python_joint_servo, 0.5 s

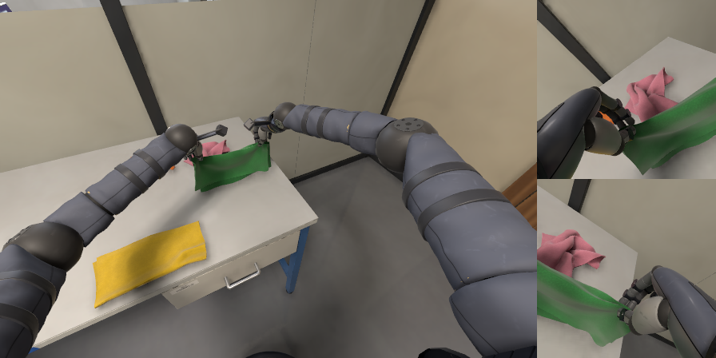R joints 89 17 -107 50 80 -31 33, 783 -96 958, 15 12 -98, 96 23 18, 2, tips 16 42 123, 19 61 126, 4 59 125, -12 52 122, -27 54 110. L joints 65 20 -63 72 23 -71 63, 733 117 957, 19 -4 -98, -96 -23 -18, 0, tips 18 -46 122, 22 -62 126, 5 -60 125, -13 -54 122, -28 -57 110. Torso joints 713. Base. Head -10 45. Camera 130 -14 1427, 70 -12 -71, -17 -98 0
right.servo_j([1.551, 0.295, -1.872, 0.880, 1.404, -0.535, 0.578])
right.gripper.move(0.002)
right.move_thumb(0.016, 0.042, 0.123)
right.move_index(0.019, 0.061, 0.126)
right.move_middle(0.004, 0.059, 0.125)
right.move_ring(-0.012, 0.052, 0.122)
right.move_little(-0.027, 0.054, 0.110)
left.servo_j([1.139, 0.345, -1.096, 1.263, 0.407, -1.231, 1.107])
left.gripper.move(0.000)
left.move_thumb(0.018, -0.046, 0.122)
left.move_index(0.022, -0.062, 0.126)
left.move_middle(0.005, -0.060, 0.125)
left.move_ring(-0.013, -0.054, 0.122)
left.move_little(-0.028, -0.057, 0.110)
torso.move(0.713)
base.move(0.000, 0.000, 0.000)
head.move(-0.175, 0.786)

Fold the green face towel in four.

right.servo_j([1.551, 0.295, -1.872, 0.880, 1.404, -0.536, 0.579])
right.gripper.move(0.000)
right.move_thumb(0.019, 0.069, 0.110)
right.move_index(0.020, 0.040, 0.118)
right.move_middle(0.005, 0.050, 0.121)
right.move_little(-0.028, 0.054, 0.110)
left.move_thumb(0.019, -0.068, 0.110)
left.move_index(0.020, -0.043, 0.119)
left.move_middle(0.005, -0.052, 0.121)
